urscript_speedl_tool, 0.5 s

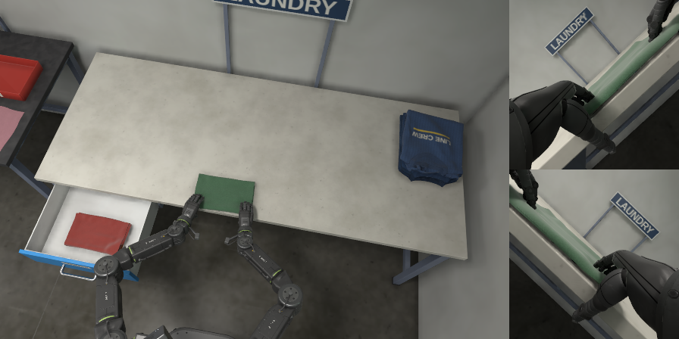R -18 1673 622, 0 84 55, 0 -55 84, 81, tips 13 -8 104, 18 86 105, 3 88 105, -10 87 102, -24 85 87. L -219 1673 654, 19 84 51, -29 55 -79, 81, tips 12 8 104, 17 -85 106, 3 -88 105, -10 -88 102, -24 -85 87. Base. Camera 2467, 2 89 45, 100 -2 0

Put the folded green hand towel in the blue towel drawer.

speedl(in_tool([0.001, -0.024, -0.005, -0.39, -0.01, -0.01]), a=5) # right
rq_move(18) # right
set_thumb([0.000, 0.014, 0.003]) # right
set_index([0.000, 0.000, 0.000]) # right
set_middle([0.000, -0.003, 0.000]) # right
set_ring([0.000, -0.011, 0.000]) # right
set_little([0.000, -0.005, 0.003]) # right
speedl(in_tool([0.009, 0.019, -0.001, 0.38, 0.01, 0.00]), a=5) # left
rq_move(11) # left
set_thumb([0.000, -0.008, 0.001]) # left
set_index([0.000, -0.006, -0.003]) # left
set_middle([0.000, 0.003, 0.000]) # left
set_ring([0.000, 0.006, 0.000]) # left
set_little([0.001, 0.005, 0.002]) # left
set_base([0.000, 0.000, 0.000])
